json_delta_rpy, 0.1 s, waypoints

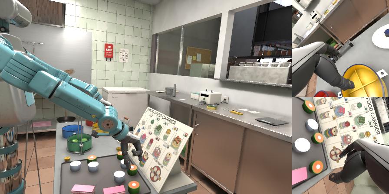R 535 -531 913, 16 -28 -95, 87 50 0, 38, tips 15 11 124, 15 83 125, 6 43 74. L 592 151 914, 5 0 -100, -99 -13 -5, 81, tips 15 1 124, 21 -95 125, 4 -95 126. Base. Camera 273 -1104 1279, 45 88 -16, 89 -45 6

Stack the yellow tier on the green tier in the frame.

{"right": {"position": {"x": 0.3, "y": -1.7, "z": -20.2}, "rotation": {"roll": -0.3, "pitch": -0.3, "yaw": 0.2}, "thumb": {"thumb_x": 0.1, "thumb_y": -0.3, "thumb_z": 0.0}, "index": {"index_x": 0.1, "index_y": -0.7, "index_z": 0.0}, "middle": {"middle_x": 0.0, "middle_y": 0.1, "middle_z": 0.0}}, "left": {"position": {"x": 0.0, "y": 0.0, "z": 0.4}, "grip": 0.85, "thumb": {"thumb_x": 0.2, "thumb_y": 1.6, "thumb_z": 0.0}, "index": {"index_x": 0.0, "index_y": -0.2, "index_z": 0.0}, "middle": {"middle_x": 0.1, "middle_y": -0.7, "middle_z": 0.0}}, "base": {"forward": 0.2, "left": 0.1, "turn_left": 0.0}}
